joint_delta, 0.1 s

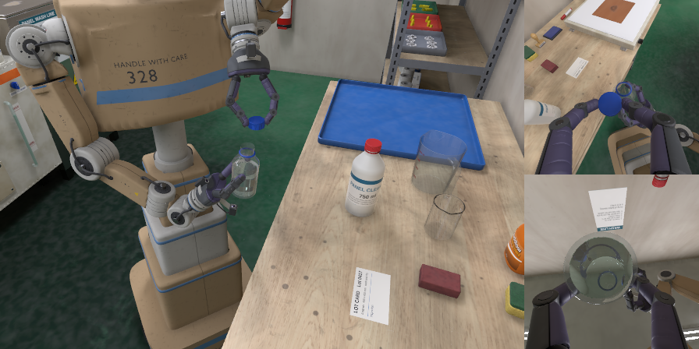R joints 16 -7 -44 58 1 62 -76, 416 64 197, 45 53 72, -80 60 6, 50, tips 0 -42 146, 0 25 146. L joints 137 17 -102 133 -69 -6 -78, 393 105 296, 62 -17 -76, -27 -96 0, 30, tips 0 21 146, 0 -25 147. Torso joints 587. Camera 1027 -214 690, -70 37 -61, 46 89 1

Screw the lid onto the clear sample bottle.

R500500500499500499500485t500527494i500465485 L505453500494507499539485t500489496i500517495 T501
